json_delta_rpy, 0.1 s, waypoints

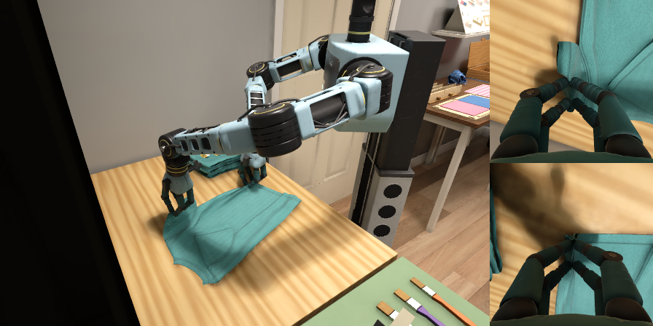R 353 26 29, 8 -6 -99, -82 56 -10, 1, tips 18 -6 132, 19 11 132, -19 9 132, -19 -7 132. L 559 239 66, 9 -6 -99, -82 56 -10, 0, tips 18 5 132, 19 -11 131, -19 -8 132, -19 8 132. Base. Camera 323 979 651, 5 -87 -50, -100 -5 0

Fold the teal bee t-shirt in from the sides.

{"right": {"position": {"x": -6.6, "y": 5.1, "z": 6.8}, "rotation": {"roll": -2.3, "pitch": -3.0, "yaw": 0.0}, "grip": 0.00, "thumb": {"thumb_x": 0.2, "thumb_y": 26.9, "thumb_z": -16.9}, "index": {"index_x": 0.0, "index_y": -38.2, "index_z": -26.0}, "middle": {"middle_x": 0.0, "middle_y": -37.6, "middle_z": -27.8}, "ring": {"ring_x": 0.0, "ring_y": 37.1, "ring_z": -28.1}}, "left": {"position": {"x": -25.6, "y": 19.2, "z": 19.9}, "rotation": {"roll": -1.9, "pitch": -2.9, "yaw": 0.1}, "thumb": {"thumb_x": 0.0, "thumb_y": -26.4, "thumb_z": -16.9}, "index": {"index_x": 0.0, "index_y": 37.7, "index_z": -25.9}, "middle": {"middle_x": 0.0, "middle_y": 37.7, "middle_z": -27.9}, "ring": {"ring_x": 0.0, "ring_y": -37.5, "ring_z": -27.8}}, "base": {"forward": -0.3, "left": -0.4, "turn_left": 0.0}}
